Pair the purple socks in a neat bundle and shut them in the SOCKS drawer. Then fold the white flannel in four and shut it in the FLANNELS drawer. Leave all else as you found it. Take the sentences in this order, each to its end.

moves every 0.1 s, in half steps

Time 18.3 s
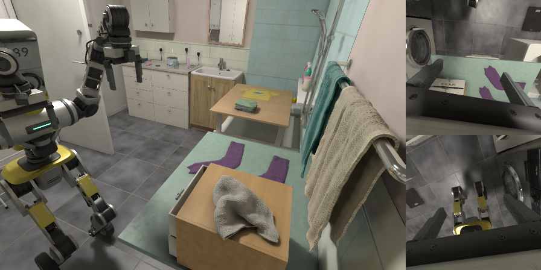C530 R375585389500600500448500415110e314545354 L435558437500600500552500585110e394538485

hold
R500496500 L500496500
R500488500e500488500 L500488500e500488500
R500476500e500474500 L500476500e499474502
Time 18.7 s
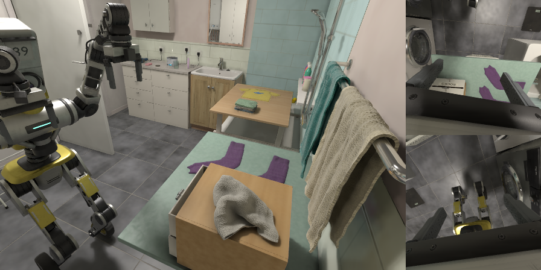C530 R375583389500600500448500415110e314544355 L435556437500600500552500585110e394537485

R500464500e500462500 L500466500e499462502
R500456500e500458500 L500456500e501460498
R500446500e501456503 L500446500e491454484
R500450500e501456503 L500450500e491456489
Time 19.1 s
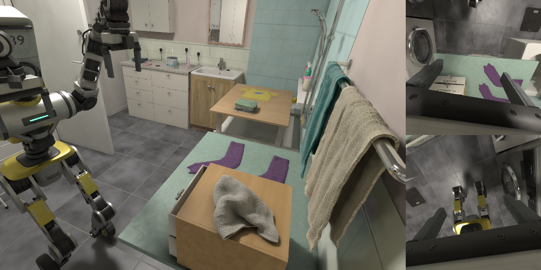C530 R375573389500600500448500415110e314536355 L435546437500600500552500585110e393529484

R500458500e500458500 L500456500e497458497
R500460500e500460500 L500460500e500458500
R500458500e500458500 L500458500e498458499
R500458500e500458500 L500456500e498456499
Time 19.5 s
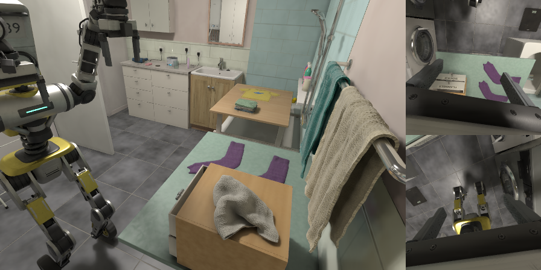C530 R375564389500600500448500415110e314527355 L435537437500600500552500585110e393519483

R500458500e500458500 L500456500e498456499
R500460500e501458498 L500460500e505458504
R500458500e500458500 L500458500e500458500
R500458500e500458500 L500458500e499456497
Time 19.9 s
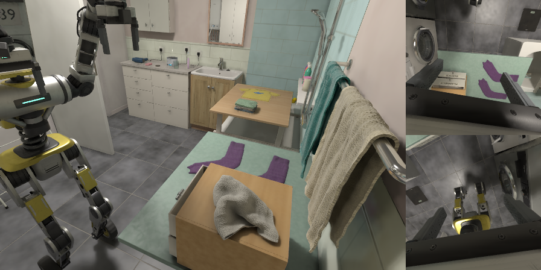C530 R375555389500600500448500415110e314518355 L435528437500600500552500585110e393510483

R500458500e500458500 L500458500e500458500
R500460500e500458500 L500460500e501458503
R500458500e500458500 L502458501e500458500
R500458500e500458500 L500458500e500458500
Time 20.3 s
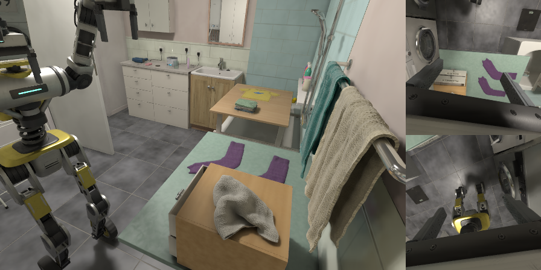C530 R375548389500600500448500415110e314509355 L435520437500600500552500585110e393501483

R500460500e500458500 L498460499e503460503
R500468500e499460497 L500468500e510462514
R500478500e499468497 L502478501e508468515
hold
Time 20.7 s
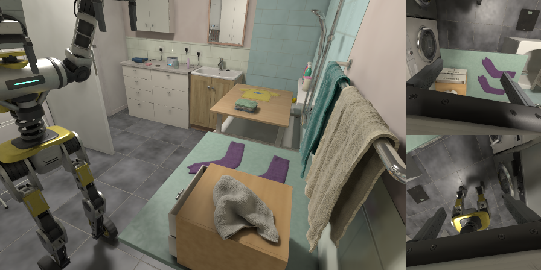C530 R375540389500600500448500415110e314500354 L435513437500600500552500585110e394493485

hold
hold
hold
hold
B501500502
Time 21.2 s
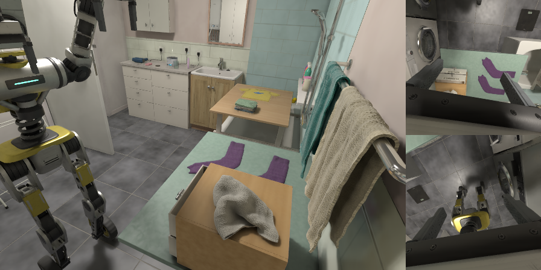C530 R375540389500600500448500415110e314500354 L435513437500600500552500585110e394493485

B502500509
B505500518
B508500528
R504500501 B511500538
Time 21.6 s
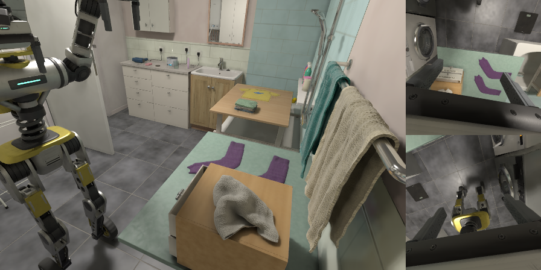C530 R380540391500600500452500412110e320500353 L437513442500600500548500588110e394493488

L502500501 B513501547
B515501555
B517501562
L499500502 B519501568
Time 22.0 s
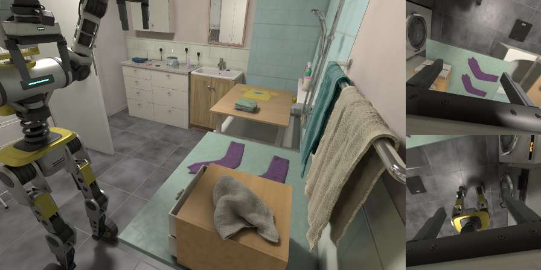C530 R397540400500600500469500405110e341500352 L444513460500600500531500595110e393493496

B521501574
L501500503 B522502578
B522502581
B523502582
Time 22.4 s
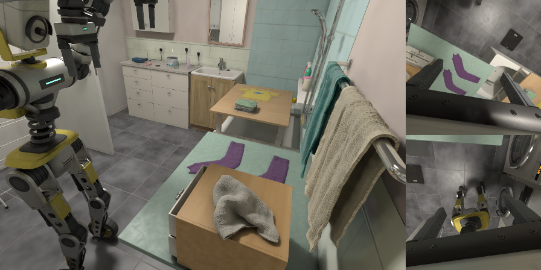C530 R416540415500600500491500400110e372500356 L447513485500600500509500600110e389493508

B523501583
B523502582
R499500502 B522502580
B521502577
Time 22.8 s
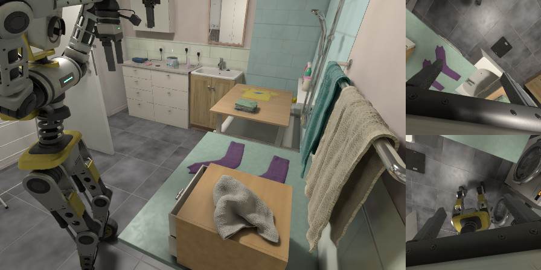C530 R431540435500600500516500401110e403500367 L445513511500600500485500599110e383493520

B520501573
B519501567
R501500498 B517501560
R501500498 L501500498 B515501553
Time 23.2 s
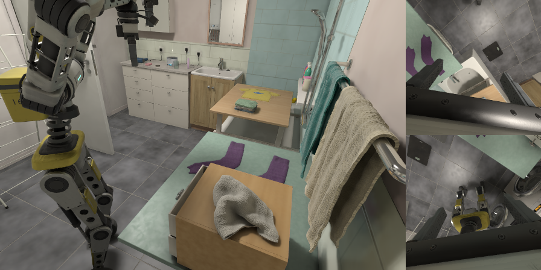C530 R439541454500600500534500406110e426500382 L438513530500600500466500594110e376493528

B512500546
B510500537
B507500527
B505500517
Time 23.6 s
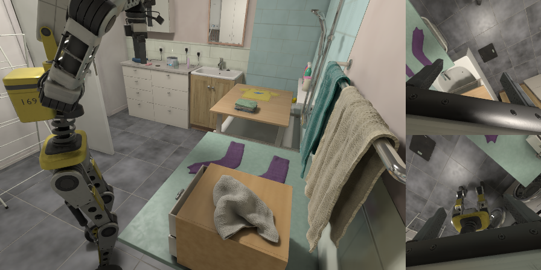C530 R442541464500600500544500410110e437500393 L433513540500600500457500590110e371493531

R499500497 L501500498
B503500497
B507500486
B514500474
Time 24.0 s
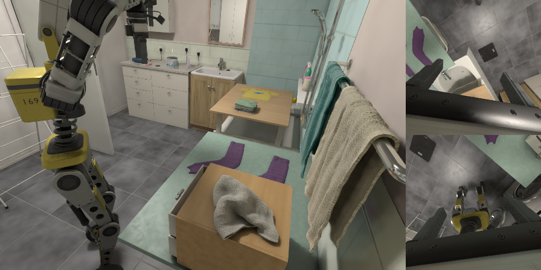C530 R444540463500600500542500409110e438500393 L436513539500600500458500591110e373493532

L506502502 B520500463
R504500499 L506502500 B526499453
B531498445
B535498437
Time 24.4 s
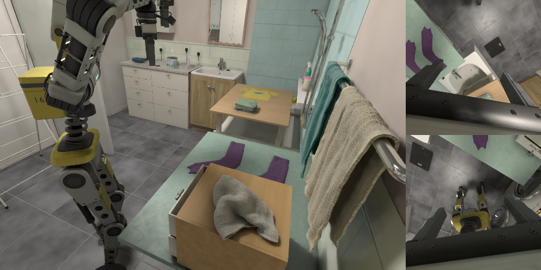C530 R455540454500600500528500404110e440500386 L460513531500600500472500596110e393493533

L503500499 B538498430
L503500499 B540497425
R501500498 B542497421
B543497419
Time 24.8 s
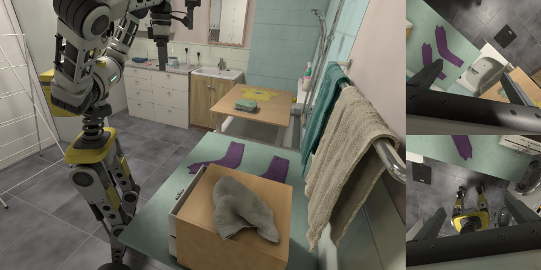C530 R468540441500600500509500400110e439500376 L487513515500600500491500600110e426493529

B544497419
B543497421
B541497423
B539497428
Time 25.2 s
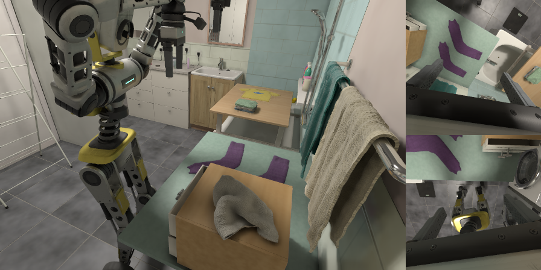C530 R481540419500600500483500402110e437500365 L519513485500600500517500598110e460493517

R498500499 B536497434
B532498441
B527499449
L497498503 B522499459
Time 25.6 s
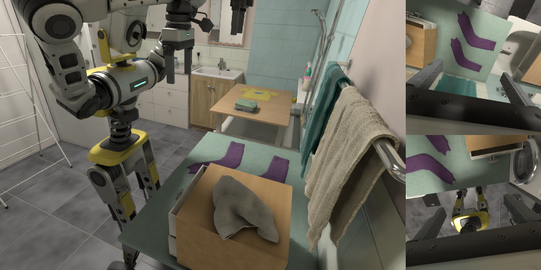C530 R486541404500600500468500405110e433500357 L533513464500600500532500595110e483493502

B516499469
R499500502 B511500480
hold
L499500504
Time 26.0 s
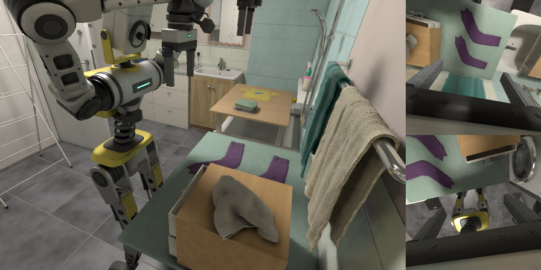C530 R487541398500600500462500408110e432500355 L538513455500600500538500592110e490493496

hold
hold
hold
R502500501
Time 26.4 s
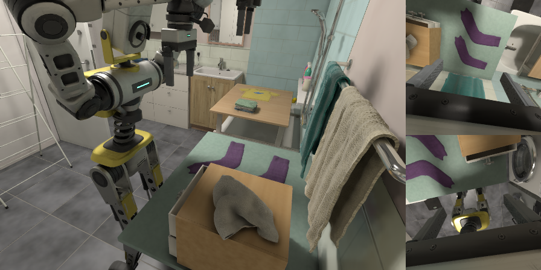C530 R487541399500600500462500407110e432500355 L538513456500600500538500592110e490493497

hold
hold
hold
R508514503500504500497 L508514501
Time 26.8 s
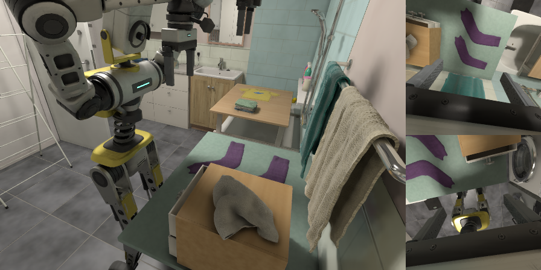C530 R487540399500600500462500407110e432500355 L538513456500600500538500592110e490493497

R516532508500510500491 L516532503499500497493e513508530
R531560515500518500500 L532558506498498493500e527516551
R544582519500522500493 L544578508497498490494e538528562
R550594521500526500500 L549590506496498488500e547538562
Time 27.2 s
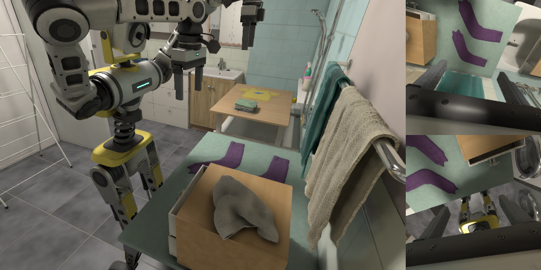C530 R494555402500600500450500414094e437501356 L545527457505600498537500593097e495496506

R550596521500528500493 L551594507496498488495e552548560
R550594521500528500500 L549594506496498488500e552554553
R549594523501528498493 L550594508496498488494e543550542
R551594524501528498500 L550594508495496490500e538550536
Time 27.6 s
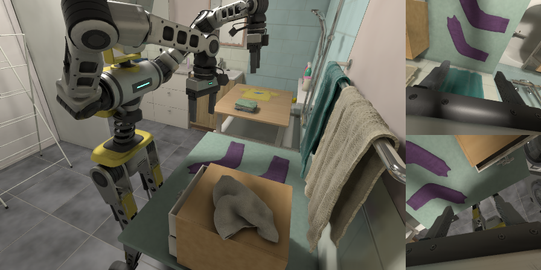C530 R505575407500600500433500426080e449504361 L556547459514599496536499593086e505507517

R550594521501528498493 L548594508495496490495e532548530
R552596522500528500500 L551594507496498488500e528544524
R550596521500526500493 L551594507498498489494e530552523
R550594521501526498500 L548594508498498489500e530550518
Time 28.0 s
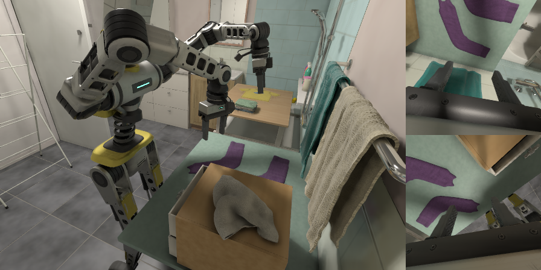C530 R516595411499600500419499441066e463511369 L566567460522597493533499594075e512517522

R550596521501528498493 L548594508496498488495e523542514
R550596521501528498500 L548592508496498488500
R551594524501528498493e556574529 L550594508496498488495
R551594524501528498500e552584526 L550594508496498488500
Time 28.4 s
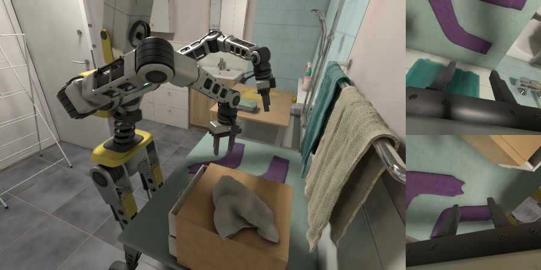C530 R526616416500600500409500459052e475524376 L577587462530595491532499595065e517526524

R550596521500528500493e549596525 L549594506496498488494e523550499
R550594521500526500500e541608522 L549592506496498488500e528562499
R551594524501526498494e533618522 L550592508495496490495e524562498
R550594521499528497500e525620532 L550592508496498488500
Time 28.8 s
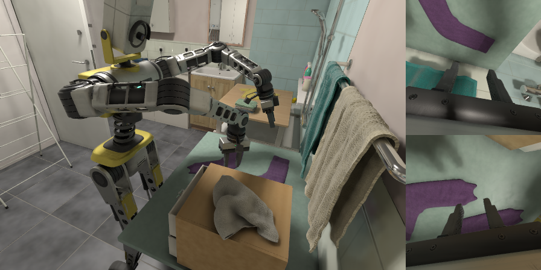C530 R536633420500600500403500475039e484547382 L586604463537592489530499595054e522538524

R547588518499526497497 L549592506496498488494
R535568514500520500500e504584544 L549594506498498489500
R524542510500512500500e500562532 L550594508498498489495
R511520504500506500500 L549592506496498488500e513568479
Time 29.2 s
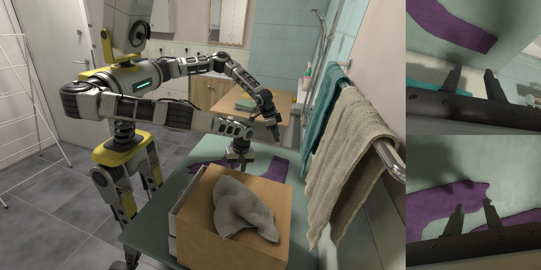C530 R544649424499600500400499491036e486566390 L598627465545588487529499596043e526549519

R504506499 L549590506496498488495e513574475
R503500499 L548590508496498488500
L544584507496498488500
L535564503497498490500
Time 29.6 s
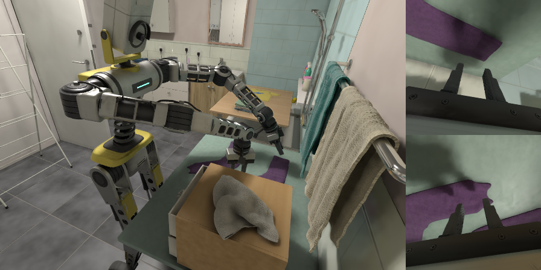C530 R544649424500600500400500491036e486567391 L607646466552584485527500596038e528564513

L523540501
L513518500499498497500
L504504499501498498497
L500500500500500500500
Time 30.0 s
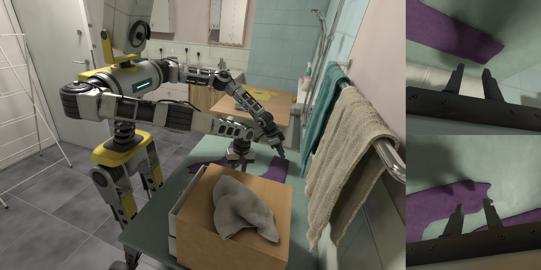C530 R544649424500600500400500491036e486567391 L610649466554583486526500597035e528569510

hold
L500500500500500500500
hold
hold
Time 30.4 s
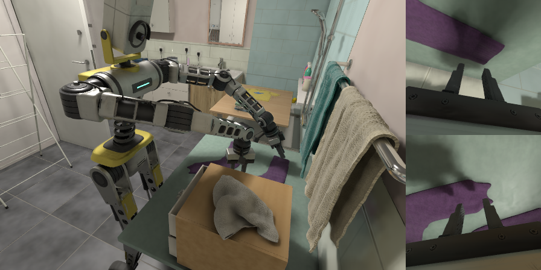C530 R544649424500600500400500491036e486567391 L610649466554583485526500596035e528569510

hold
R497510501 L501510503
R496524501 L501524504
R493540502500502500500 L501540509
R492548504e492538506 L502544507
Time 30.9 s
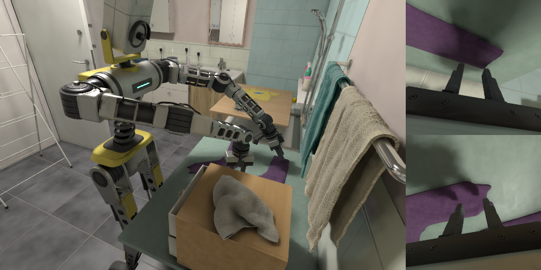C530 R543654424500600500400500492036e486570392 L610654467554583485526500596035e527572508

R495542503 L502538507
R498530499 L501526503500502500500
R500520500 L500518500
R500516500500500500488 L500512500500500500490
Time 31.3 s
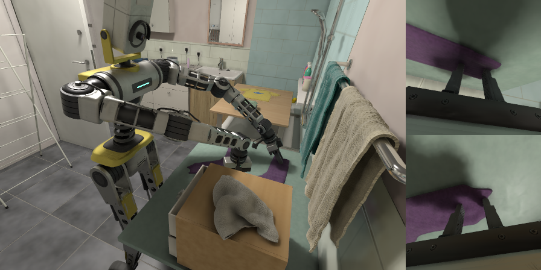C530 R542661424500600500400500492036e484576394 L610660468554583485527500596035e526577506

R501510498 L500512500
R499508497500500500490 L500512500500500500490
R499510496500500500490 L500512500499500502490
R499510496499500502492 L503512499501500503490
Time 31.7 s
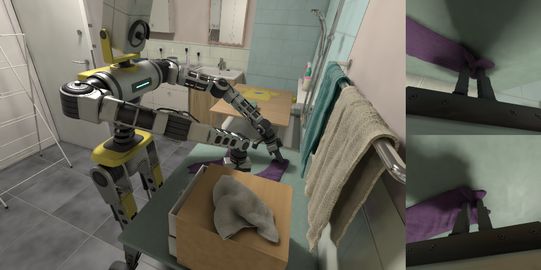C530 R543661424501600500400501492015e484576394 L610660468554582485527500596015e526577505

R497510495499500502493 L503512499501500503492
R497510495499500502495 L501512498502500501494
hold
L499514502
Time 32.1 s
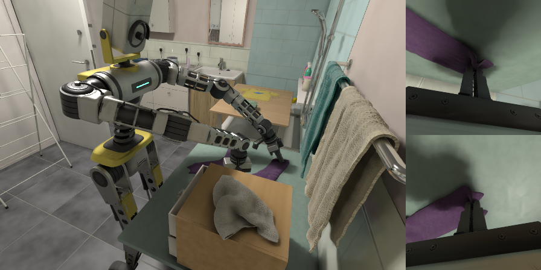C530 R543661424501600500400501492003e484576393 L611660467555582485527500596004e526578504

hold
hold
R496494499 L493498502
R493474502 L486478504
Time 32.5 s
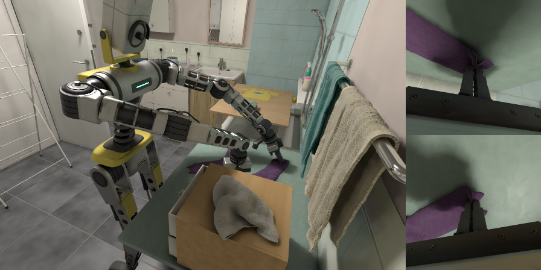C530 R542661424501600500400501492003e484575393 L610659467554583485527500596004e526577505

R488438511 L478442507499500502500
R483408520 L468412513499500502500
R474402521500498500500 L452406517501498509500
R465414522499494502500 L440418522502494518500
